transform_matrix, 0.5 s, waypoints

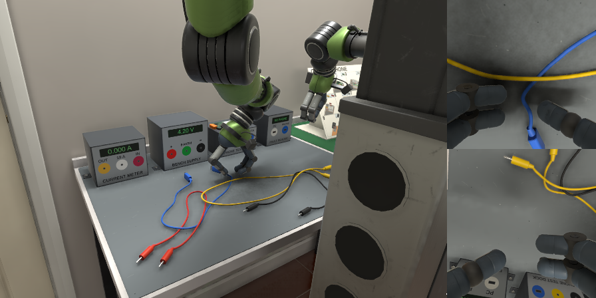R 316 -270 141, 12 6 -99, -39 92 1, 26, tips 0 -22 129, 12 21 130, -12 21 130. L 347 -12 13, 1 5 -100, 10 99 5, 26, tips 0 22 129, 12 -21 131, -12 -21 131. Base. Camera -267 402 392, 78 -49 -38, -53 -85 1
right matrix: -0.914 -0.387 0.123 0.316 -0.383 0.922 0.057 -0.270 -0.136 0.005 -0.991 0.141; gripper: 0.026; thumb: 0.000 -0.022 0.129; index: 0.012 0.021 0.130; middle: -0.012 0.021 0.130
left matrix: -0.995 0.097 0.006 0.347 0.097 0.994 0.052 -0.012 -0.001 0.052 -0.999 0.013; gripper: 0.026; thumb: 0.000 0.022 0.129; index: 0.012 -0.021 0.131; middle: -0.012 -0.021 0.131
base: 0.000 0.000 0.000

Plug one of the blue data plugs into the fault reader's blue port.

right matrix: -0.913 -0.387 0.128 0.327 -0.383 0.922 0.057 -0.235 -0.140 0.003 -0.990 0.129; thumb: 0.000 -0.023 0.129; index: 0.012 0.021 0.131; middle: -0.012 0.021 0.131
left matrix: -0.991 0.132 0.013 0.328 0.132 0.991 -0.027 0.038 -0.016 -0.025 -1.000 0.077; gripper: 0.027; thumb: 0.000 0.023 0.130
